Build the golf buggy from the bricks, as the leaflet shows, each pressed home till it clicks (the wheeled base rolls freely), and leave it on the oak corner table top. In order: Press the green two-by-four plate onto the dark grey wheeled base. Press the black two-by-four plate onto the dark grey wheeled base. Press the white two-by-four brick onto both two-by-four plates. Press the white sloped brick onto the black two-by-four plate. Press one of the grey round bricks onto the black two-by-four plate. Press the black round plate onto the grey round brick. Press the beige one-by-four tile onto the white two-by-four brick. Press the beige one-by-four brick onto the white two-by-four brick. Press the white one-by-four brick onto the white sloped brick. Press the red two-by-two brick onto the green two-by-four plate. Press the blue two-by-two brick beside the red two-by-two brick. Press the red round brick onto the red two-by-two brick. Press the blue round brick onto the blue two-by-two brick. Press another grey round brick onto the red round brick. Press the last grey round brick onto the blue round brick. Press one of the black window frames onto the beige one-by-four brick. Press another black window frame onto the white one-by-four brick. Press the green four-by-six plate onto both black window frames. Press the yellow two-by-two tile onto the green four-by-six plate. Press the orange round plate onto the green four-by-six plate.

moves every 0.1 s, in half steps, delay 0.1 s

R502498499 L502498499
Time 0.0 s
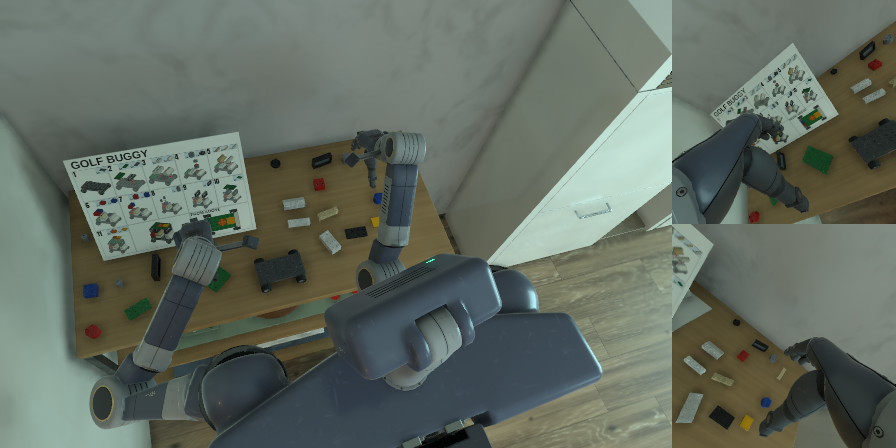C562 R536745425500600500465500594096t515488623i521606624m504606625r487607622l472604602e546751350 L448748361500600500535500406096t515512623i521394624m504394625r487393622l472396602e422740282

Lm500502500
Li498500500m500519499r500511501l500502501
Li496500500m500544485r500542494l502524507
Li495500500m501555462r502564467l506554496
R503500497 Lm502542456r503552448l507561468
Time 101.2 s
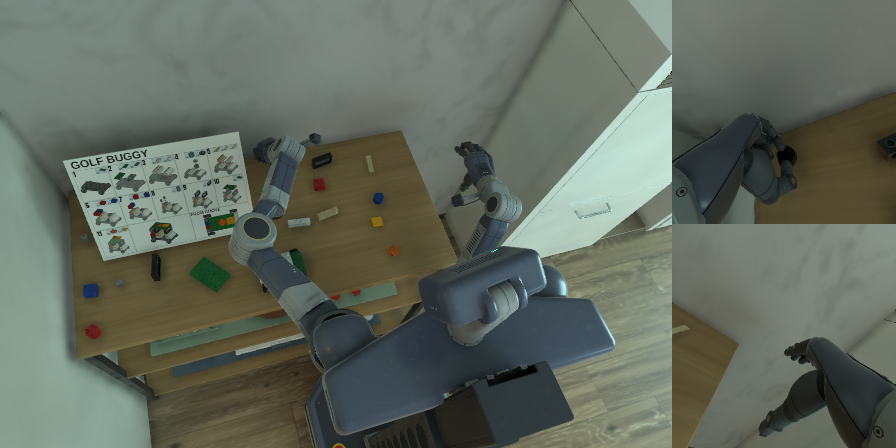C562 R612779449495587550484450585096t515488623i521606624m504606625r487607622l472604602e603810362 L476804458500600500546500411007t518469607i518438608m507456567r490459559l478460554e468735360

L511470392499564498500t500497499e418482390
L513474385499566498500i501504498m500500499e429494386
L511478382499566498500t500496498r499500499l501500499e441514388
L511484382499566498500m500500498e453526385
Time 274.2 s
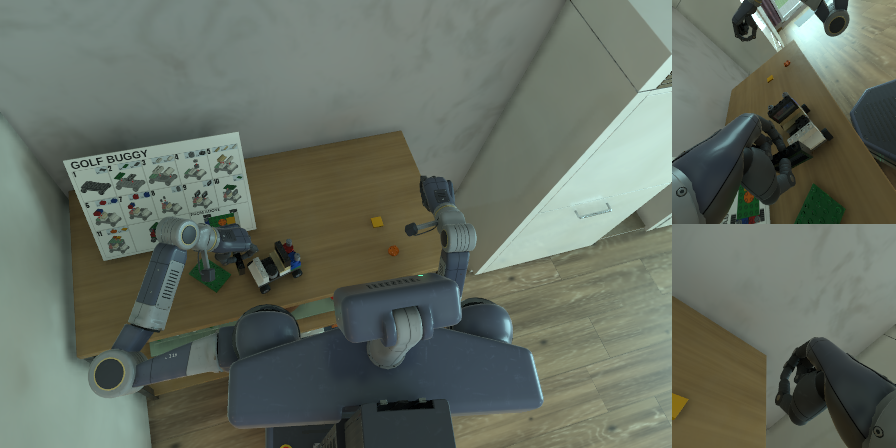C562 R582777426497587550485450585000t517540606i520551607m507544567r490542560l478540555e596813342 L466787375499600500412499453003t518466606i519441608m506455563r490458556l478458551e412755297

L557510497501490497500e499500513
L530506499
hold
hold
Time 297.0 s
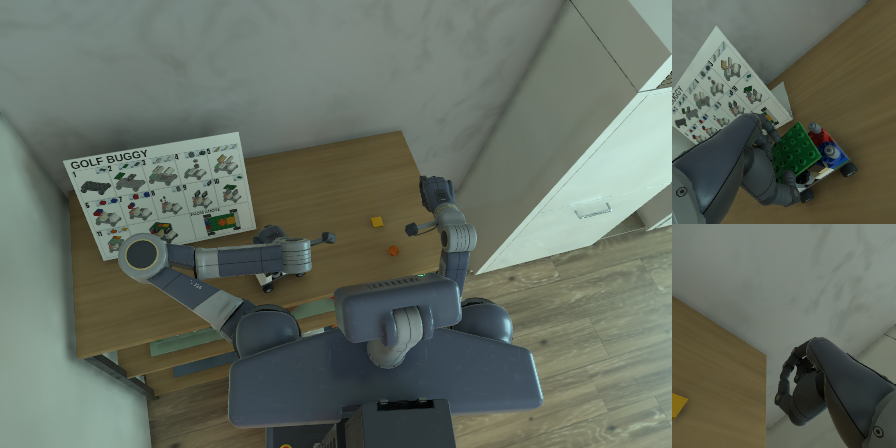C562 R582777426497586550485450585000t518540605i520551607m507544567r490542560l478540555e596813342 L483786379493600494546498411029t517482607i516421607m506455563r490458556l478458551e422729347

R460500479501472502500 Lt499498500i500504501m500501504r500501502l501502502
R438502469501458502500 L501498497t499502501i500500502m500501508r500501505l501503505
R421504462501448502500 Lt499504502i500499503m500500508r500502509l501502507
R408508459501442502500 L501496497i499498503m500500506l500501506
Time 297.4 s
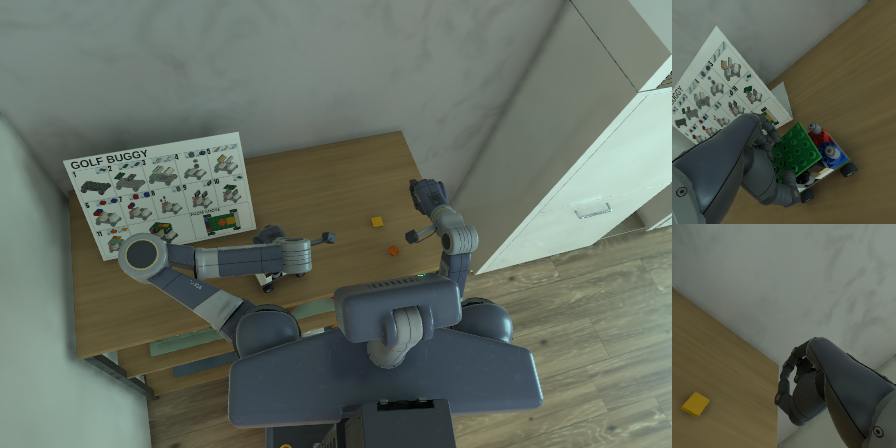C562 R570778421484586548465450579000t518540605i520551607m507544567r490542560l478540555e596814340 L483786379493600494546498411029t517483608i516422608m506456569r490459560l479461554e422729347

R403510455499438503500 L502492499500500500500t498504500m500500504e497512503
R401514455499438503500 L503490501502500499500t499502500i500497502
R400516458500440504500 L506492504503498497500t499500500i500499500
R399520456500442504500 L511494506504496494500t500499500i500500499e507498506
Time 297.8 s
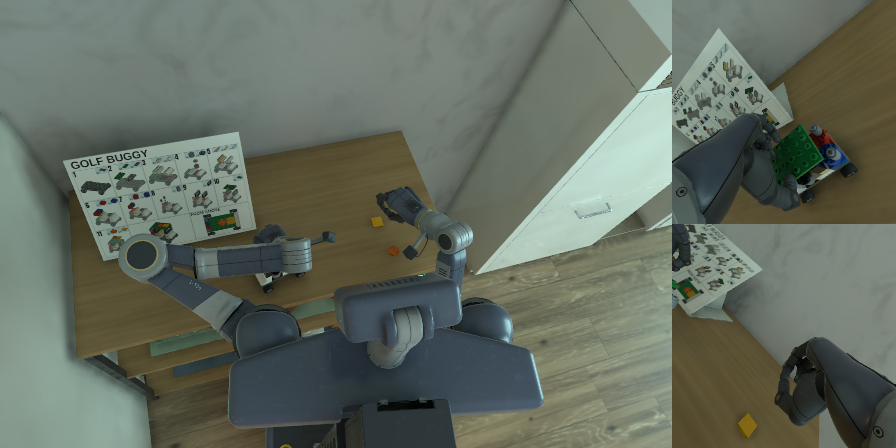C562 R551780413466586538437449559000t518540605i520551607m507544567r490542560l478540555e595814340 L484785379494600495546498411034t515487609i515420611m506456574r490460566l478461559e422731348

R401524457499442503500 L516496507506494493500e506490509
R404530458499442503500 L513498506506494493500e507490506
R404536458499442503500 L510500503505496496500
R405546460499444503500 L504500500503498497500
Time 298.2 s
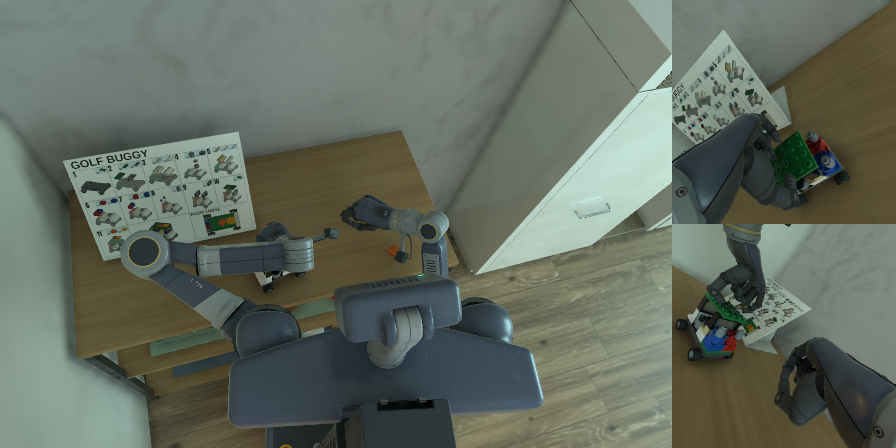C562 R525787401450586515417448522000t518540605i520551607m507544567r490542560l478540555e593812344 L487784381499600499550500413033t515486609i515420610m506456574r490460566l478461559e424729350

R413556464499446503500 L502500499
R428566470499452503500
R446572478498462501500
R469564486500480500500
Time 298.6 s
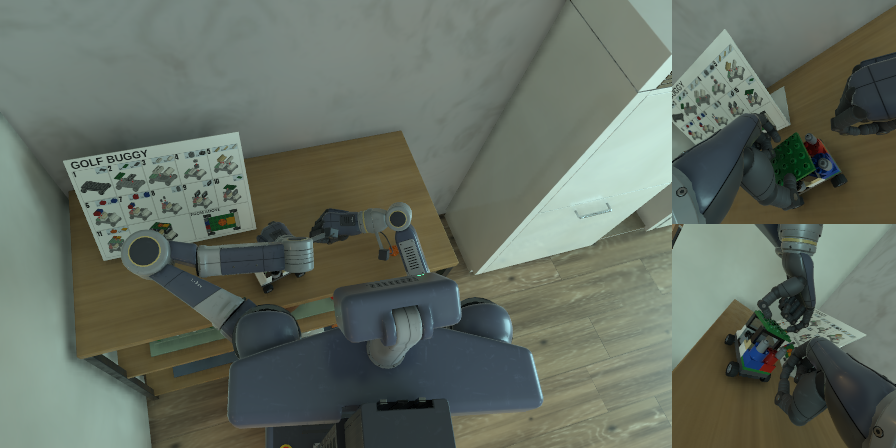C562 R507800394448585494416447490000t518540605i520551607m507544567r490542560l478540555e590811348 L487784382500600500550500414033t515486609i515420610m506456574r490460566l478461559e423730349

R488550492501494502500
R499526496
R501508497500500500500
R502500499
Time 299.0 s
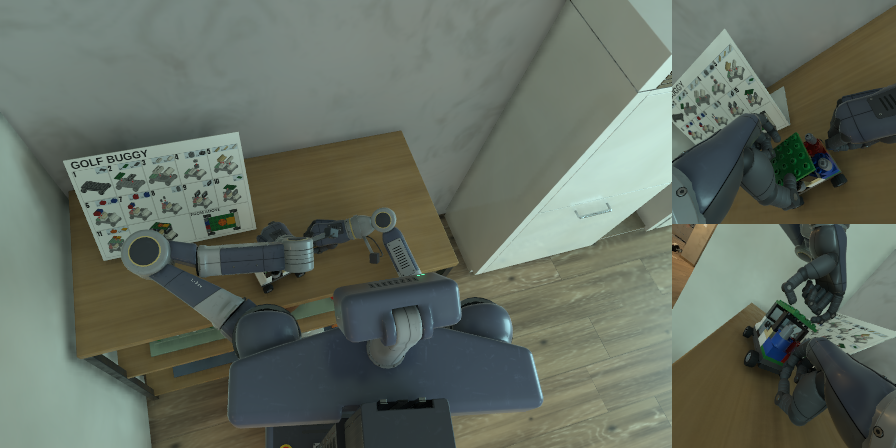C562 R504809392447585491417447485000t518540605i520551607m507544567r490542560l478540555e589812346 L487784381500600500550500414033t515486609i515420610m506456574r490460566l478461559e423730349

hold
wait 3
R501496497 L503498497
hold
hold
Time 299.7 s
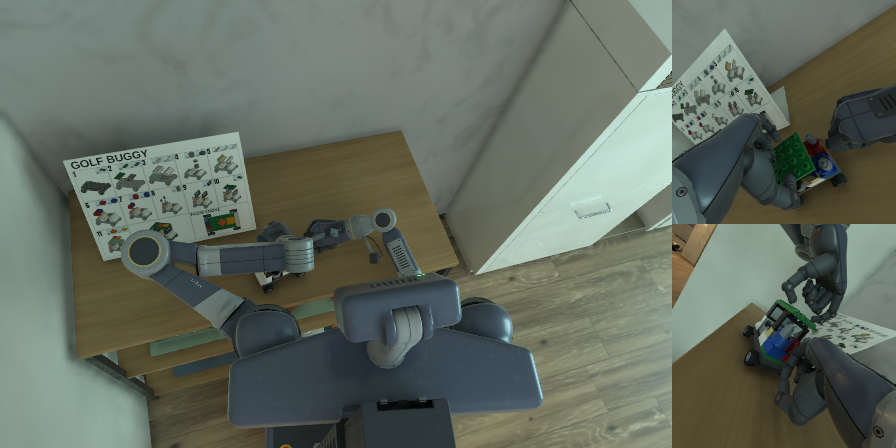C562 R504809392448585491417447485000t518540605i520551607m507544567r490542560l478540555e589811346 L487784381500600500550500414033t515486609i515420610m506456574r490460566l478461559e423730350

hold
R496500495 L501504497
R493500492 L501508497
R493500492 L502506499
R493500494 L502504499
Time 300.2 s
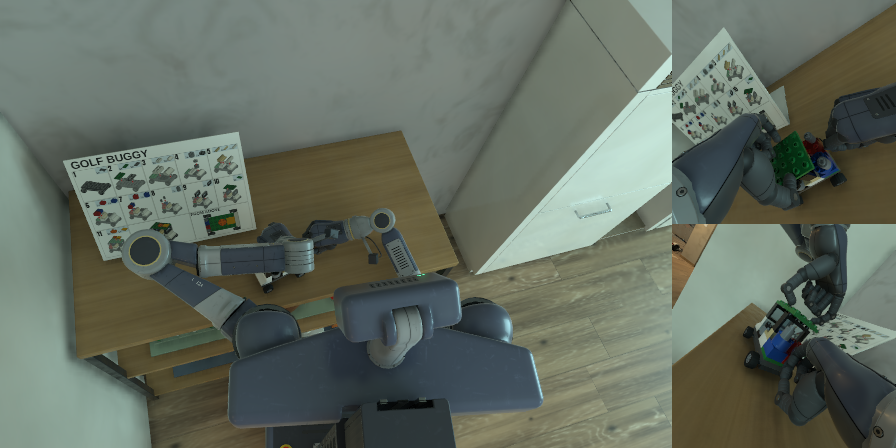C562 R503809391448585491417447485000t518540605i520551607m507544567r490542560l478540555e589812346 L487785381500600500550500414033t515486609i515420610m506456574r490460566l478461559e423730350

R496500495
hold
R499500498
hold
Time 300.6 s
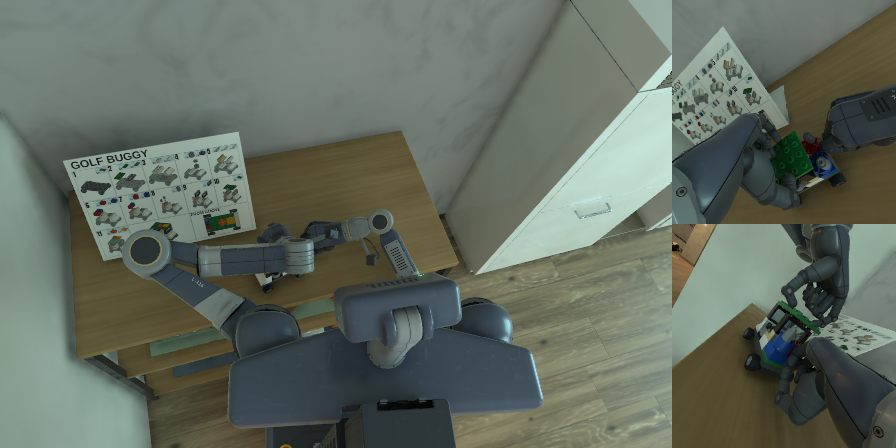C562 R502809391448585491417447485000t518540605i520551607m507544567r490542560l478540555e589812346 L487786381500600500550500414033t515486609i515420609m506456574r490460566l478461559e423730350

hold
Ri500499499
Lt501496497i501504498
Lt501495497i501505498
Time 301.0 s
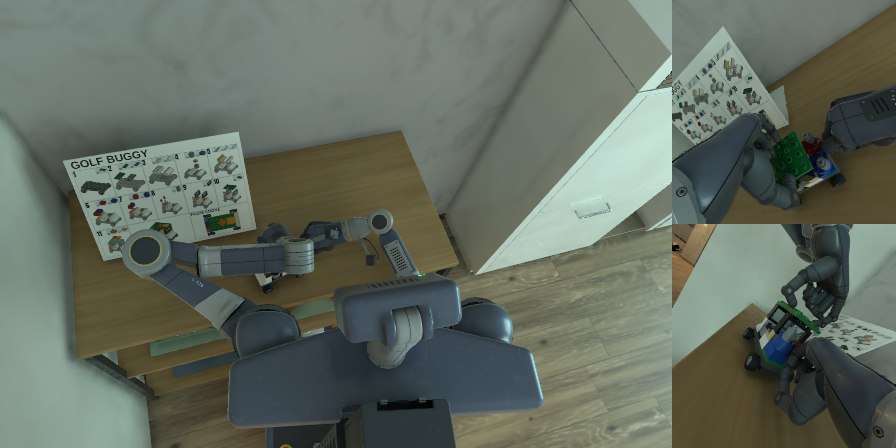C562 R502809391448585491417447485000t518540605i520551607m507544567r490542560l478540555e589812346 L487786381500600500551500414033t515486609i515420609m506456574r490460566l478461559e423730350

Lt500500499
Rt500501500 Lt500499500i500502500
Lt500497500i500504499m500500498r500500499l501499499
R501498497 Lt501493499i501505499m500500497r500500497l501499497
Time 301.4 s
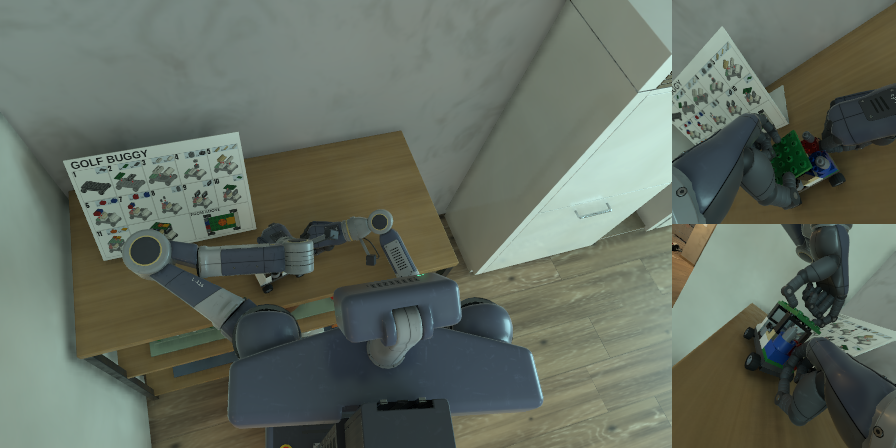C562 R502809391448585491417447485000t518539606i520551607m507544567r490542560l478540555e589812346 L487786381500600500550500414030t515485608i516422608m506456574r490460566l478461559e423730350

Li501506499m500500497
L502502499m500500497r500500497
R499500496 L502504499m500500497r500500497l500500498
R496500495 Lm500500497l500500498
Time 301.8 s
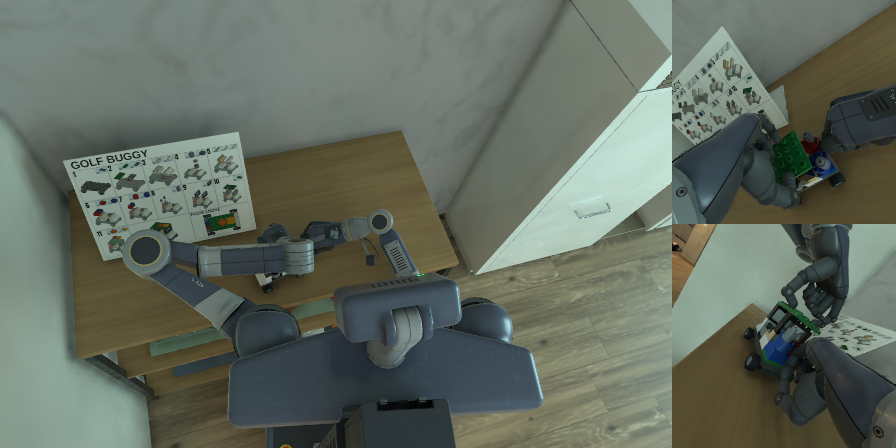C562 R502809391448585491417447485000t517539606i520551607m507544567r490542560l478540555e589812346 L487786381500600500550500414030t515485608i516423608m506456570r490460562l479460556e423731350

R494500496 L500506500m500500497r500500497l500500498
R494500496 Lm500500497r500499497l500499498e502494499
R496500495 L502504499e504480499
Lm500500497r500499498l500499498
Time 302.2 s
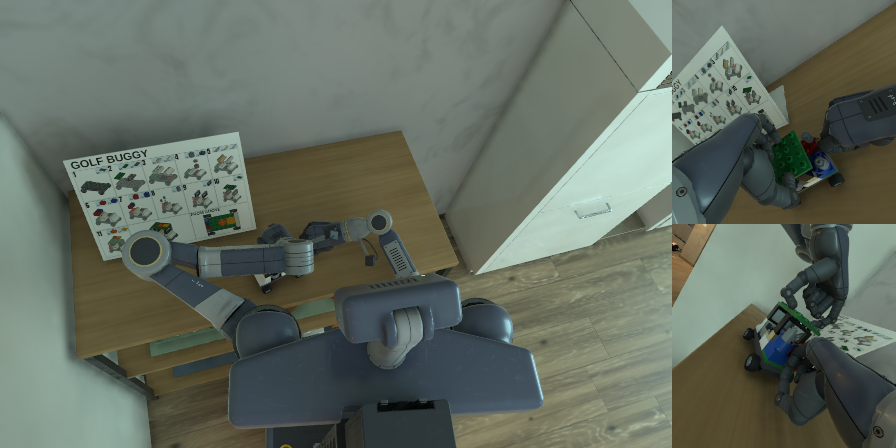C562 R501809390447585491417447485000t517539606i520550607m507544567r490542560l478540555e589812345 L487786381500600500550500414030t515485608i516423608m506456566r490459559l478460553e423728349

hold
R497500497 Lm500499498r500499498l500499498
Rt500501499
hold
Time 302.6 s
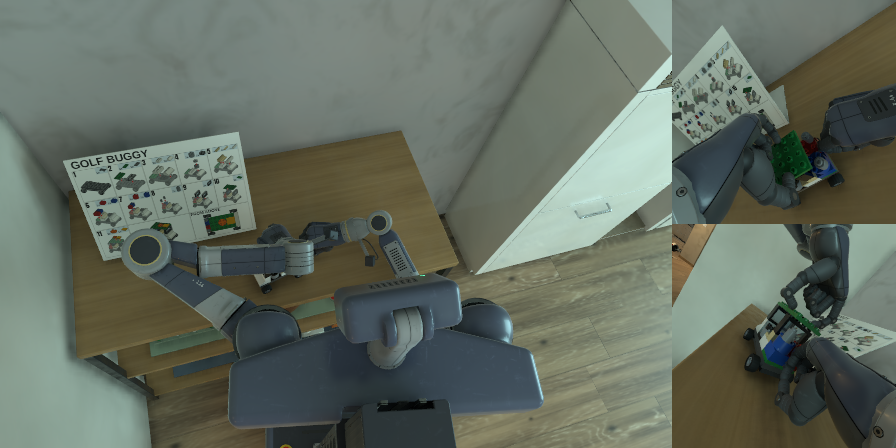C562 R501809390447584491417446485000t517539606i520550607m507544567r490542560l478540555e588812345 L487786381500600500550500414030t515485608i516423608m506455564r490458557l478459551e423728349

hold
Ri500501500 L503508501
R499500498 L503512501497500499500
L503516501495500498500
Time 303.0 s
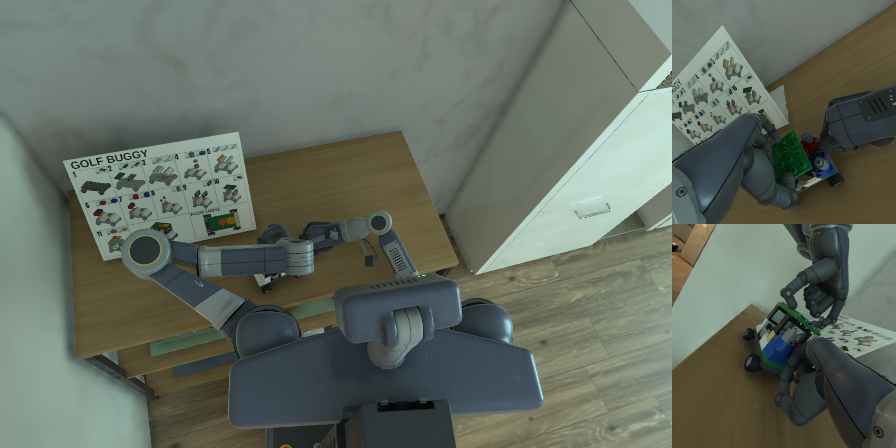C562 R501809390447584491417446485000t517539606i520550607m507544567r490542560l478540555e589812345 L487786381500600500550500414031t515485607i516423608m506455563r490458556l478458551e423728349

R499500498 L500518500495500498500
R499500498 L500520500
L502524499
L500528500
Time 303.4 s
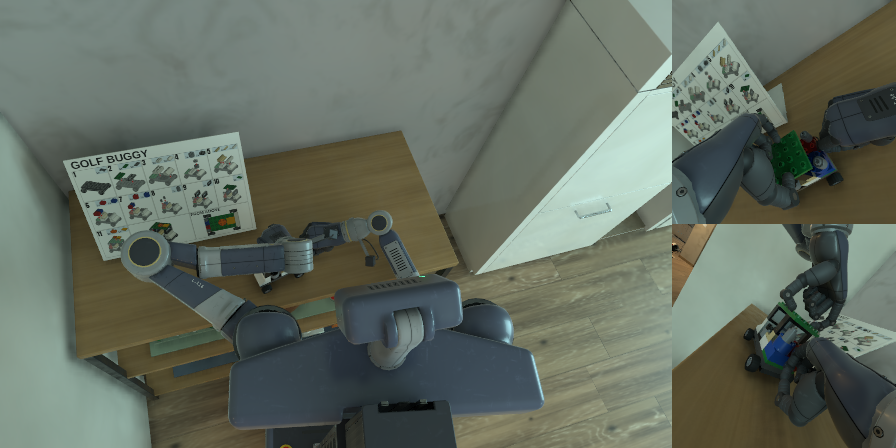C562 R501809390447584491417447485000t517539605i520551607m507544567r490542560l478540555e589811346 L487787381501600498550498414031t514485607i516422607m506455563r490458556l478458551e423729349

L500532500
R497500499
hold
R498502501 L497532499501500502500
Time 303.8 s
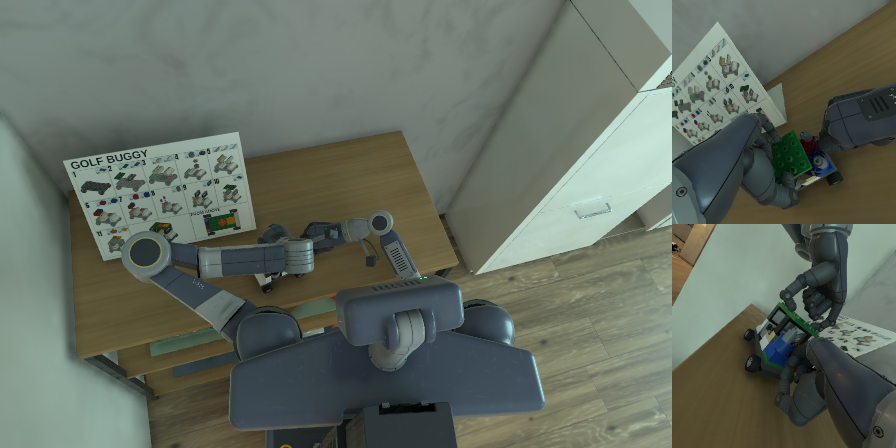C562 R502808390447584491417446485000t517539605i520551606m507544567r490542560l478540555e589812346 L487787381501600498551498414031t514484607i516422606m506455563r490458556l478458551e423730349

L499530498506500504500
R498502501 L497522499
R499502503i500499500 L498516501
R501500502t500502500 L496510501
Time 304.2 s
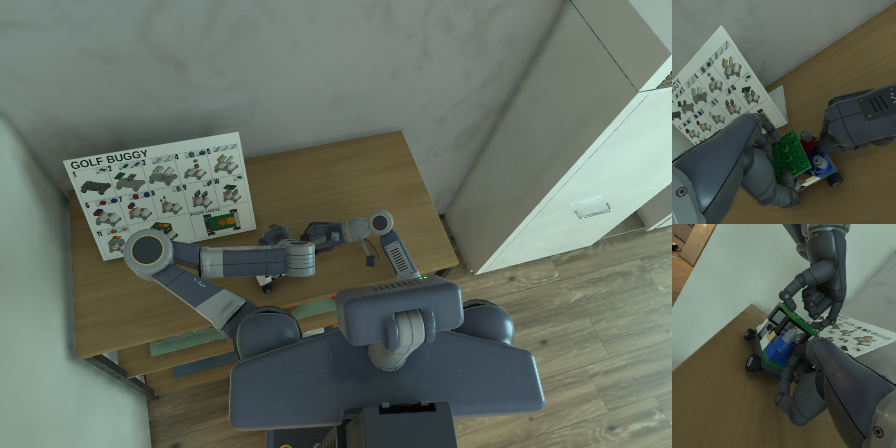C562 R502809390447584491417446485000t517539605i520551607m507544567r490542560l478540555e589812346 L488787381500600501551501414030t514483607i516421607m506455563r490458556l478458551e424729350

R503500501 L497504499
R503500501 L497502499
R503498501 L499502498500500500500
L499502498
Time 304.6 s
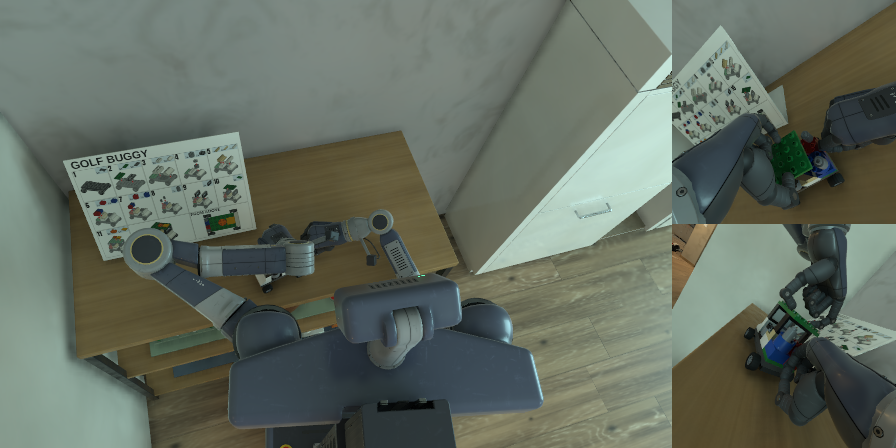C562 R502809391448585490417447485000t517539606i520551607m507544567r490542560l478540555e589812346 L487787381500600500550500414030t515484607i516422608m506455563r490458556l478458551e424729350

R502498499
R502500499
hold
hold
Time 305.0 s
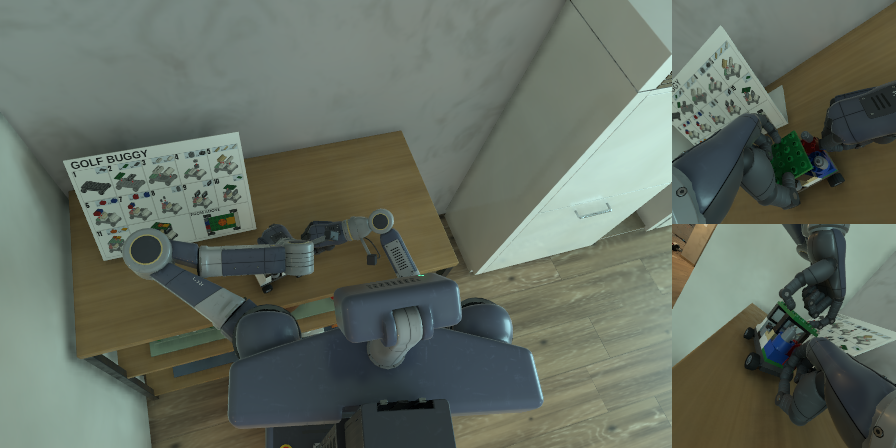C562 R502809391448585491417447485000t517539606i520551607m507544567r490542560l478540555e589812346 L487787381500600500550500414030t515484607i516423608m506455563r490458556l478458551e424729350

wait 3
R499502498i500498499
Rt501502499
hold
hold
R502498499 L499500498t500497500i500503500
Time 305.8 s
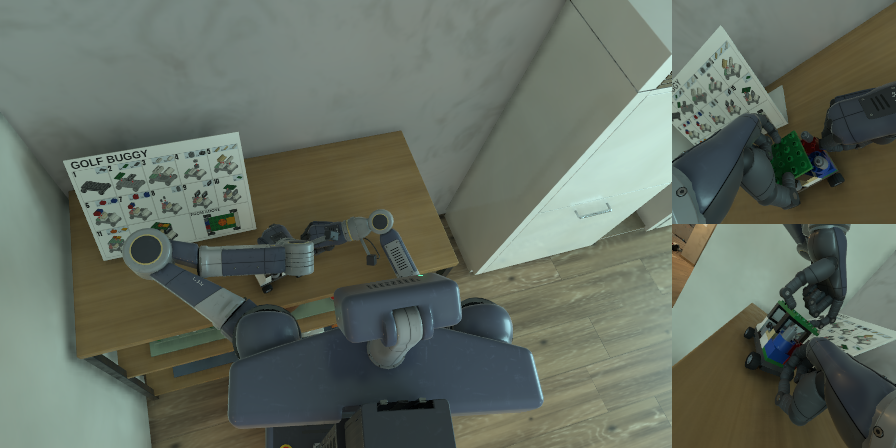C562 R502809391448585491417447485000t517539606i520551607m507544567r490542560l478540555e589812346 L487787381500600500550500414030t515484607i516423608m506455563r490458556l478458551e424729350

L499498498t500500501i500501500
L502496499t500502502i500498502
L502494499t500502502i500498503e501508504
L501490497e498510501
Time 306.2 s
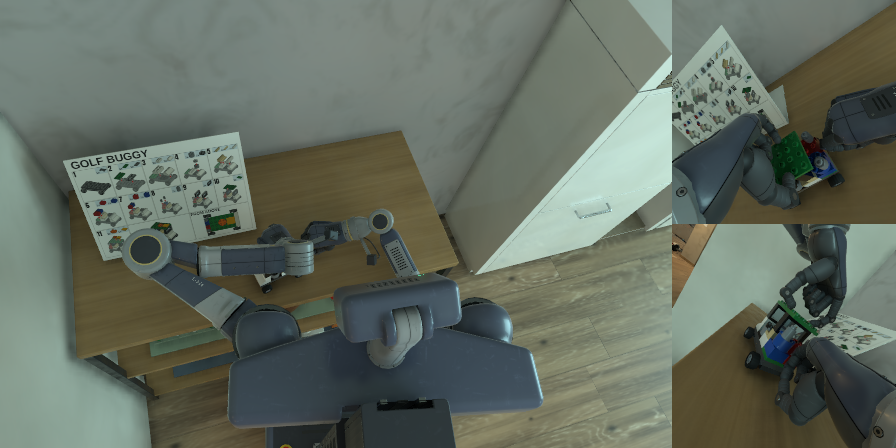C562 R502809391448585491417447485000t517539606i520551607m507544567r490542560l478540555e589811346 L487786381500600500550500414032t515485609i516422610m506455563r490458556l478458551e424730350

L499486496i499499501m500501505r500501504l500502504
L487490490i499499500m500502507l500501503
L474494482m500502508r500501507l501502506
R501500497 L462498474i500499500m500500506l500500503
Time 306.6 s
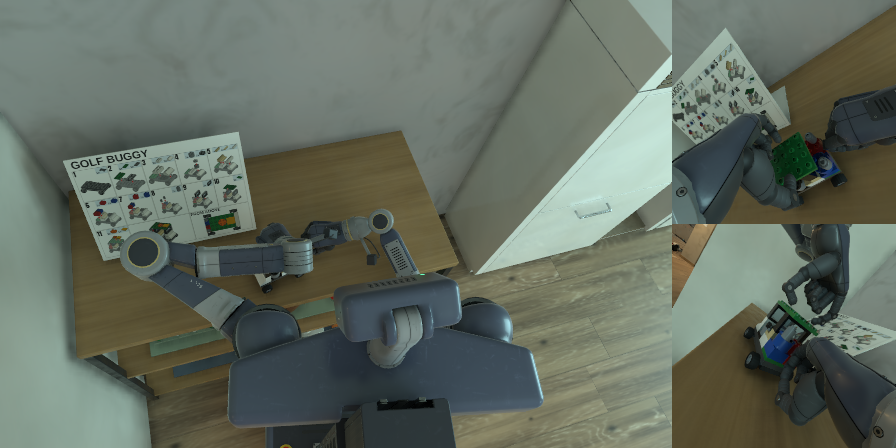C562 R502809391448585491417447485000t517539606i520551607m507544567r490542560l478540555e589811346 L485784380500600500550500414033t515487610i515420611m506457569r490459560l478460554e420730345

L459500473t500501500r500500504l500500503
L469502480m500499502l500500502
L482504488r500500502
Ri500499499 L493508494m500500501
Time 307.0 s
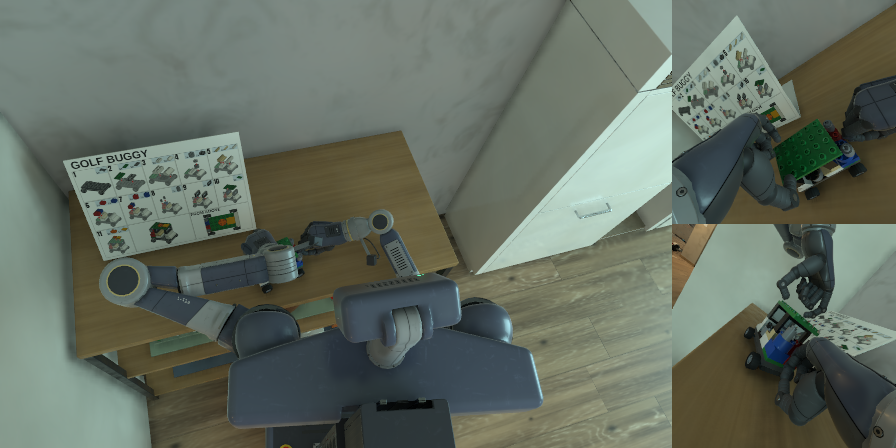C562 R502809391448585491417447485000t517539606i520551607m507544567r490542560l478540555e589811345 L477785376500600500550500414034t515487610i515420611m506456573r490459564l478460557e415733334

L499508498l501500501
L502506499
hold
Lt501500501l500501501
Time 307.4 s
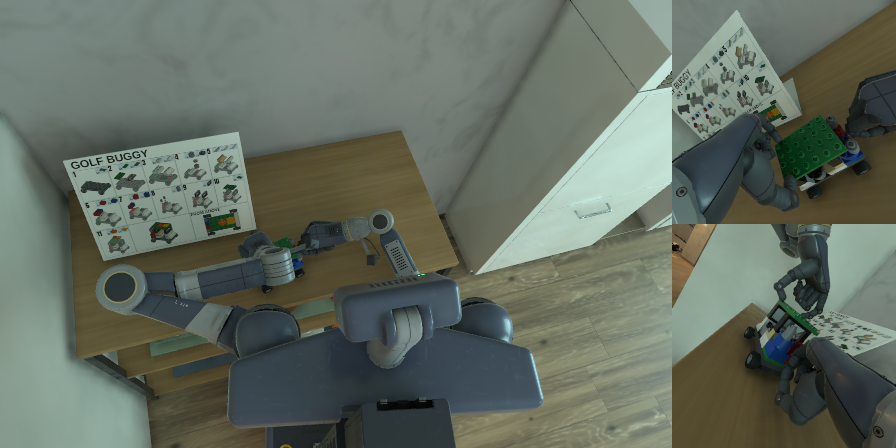C562 R502809391448585491417447485000t517540606i519551607m507544567r490542560l478540555e589811346 L476786375500600500550500414034t514487610i515419611m506456574r490459566l479460559e414734332

hold
hold
hold
Lt501499500i500501499
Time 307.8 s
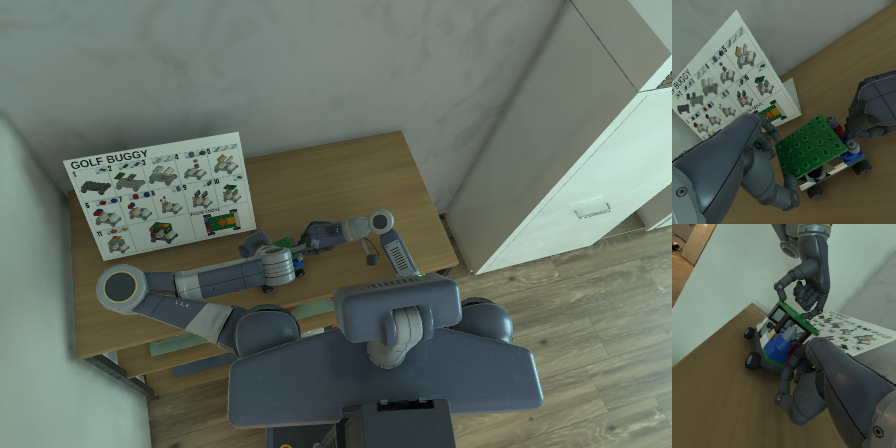C562 R502809391448585491417447485000t517540606i519551607m507544567r490542560l478540555e589811346 L476786375500600500550500414034t515487610i515419611m506456574r490459566l479461560e414734332

Lt501495496i501505496
hold
Lt500498499i500499501
Lt499500501i500503500l500500499
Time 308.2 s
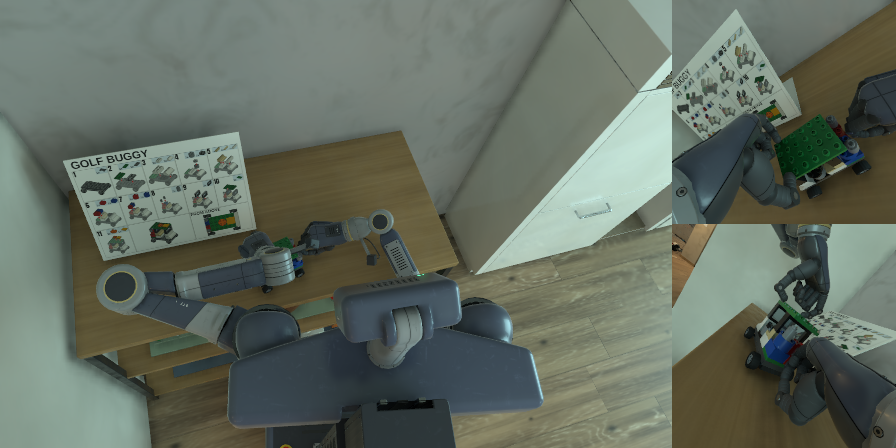C562 R502809391448585491417447485000t517540606i519551607m507544567r490542560l478540555e589811346 L476786375500600500550500414031t516484608i516421609m506456574r490459566l479461560e414734332

Lt499497501i500506499m500500497r500500498l500499498
Lt500494500i501507498r500500497l501500497
L501502497m500500497l501499497
Li501505498m500500497r500500497
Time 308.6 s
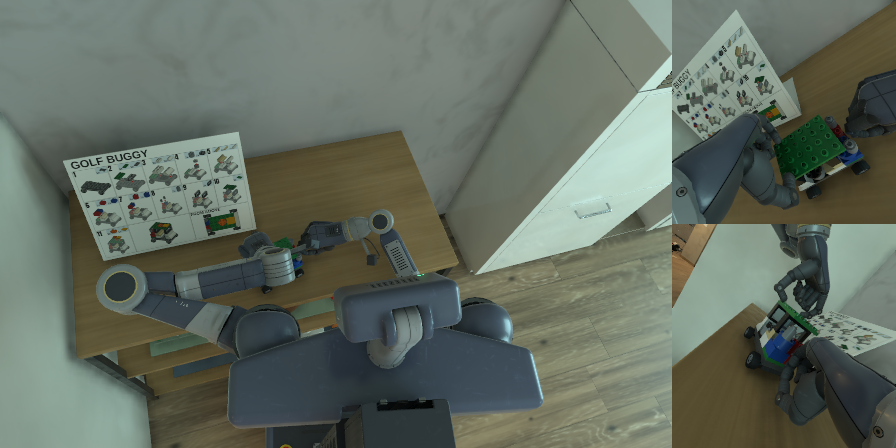C562 R502809391448585491417447485000t517540606i519551607m507544567r490542560l478540555e589811346 L476786375500600500550500414030t515485609i516423609m506456572r490459564l479461558e414734332

L501506497498500501500m500500497r500500497l501500498e501498502
L502512499497500499500m500500497l500500498e497498497
L502516499495500498500m500500497r500500497l500500498e497504497
L499518498
